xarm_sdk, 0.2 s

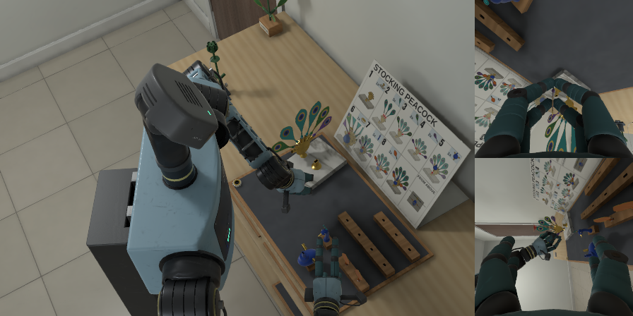R 327 61 216, 11 97 -20, 4 -21 -98, 112, tips 19 -66 131, 19 66 131, -19 66 131, -19 -66 131. L 264 345 139, 30 40 -87, -95 24 -22, 0, tips 18 7 131, 19 -6 131, -19 -9 131, -19 5 131. Base. Camera 310 -729 1669, -12 61 -78, 99 2 -14
right.set_servo_cartesian([326.9, 60.7, 215.8, -101.7, -3.6, -5.7])
right.set_gripper_position(850)
right.move_thumb(18.6, -65.9, 131.1)
right.move_index(18.6, 65.7, 131.2)
right.move_middle(-18.6, 65.7, 131.2)
right.move_ring(-18.6, -65.7, 131.2)
left.set_servo_cartesian([264.4, 344.7, 138.5, -166.0, 26.7, -98.0])
left.set_gripper_position(0)
left.move_thumb(18.4, 7.1, 130.8)
left.move_index(18.6, -5.8, 130.9)
left.move_middle(-18.6, -8.7, 131.0)
left.move_ring(-18.6, 5.4, 131.3)
base.move(0.0, 0.0, 0.0)

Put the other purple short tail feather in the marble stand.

right.set_servo_cartesian([326.9, 60.5, 215.7, -101.8, -3.6, -5.7])
left.set_servo_cartesian([235.3, 366.5, 131.6, -166.3, 35.6, -106.7])
left.move_thumb(18.4, 4.7, 130.0)
left.move_index(18.6, -1.8, 129.3)
left.move_middle(-18.6, -3.9, 129.4)
left.move_ring(-18.6, 0.3, 129.0)
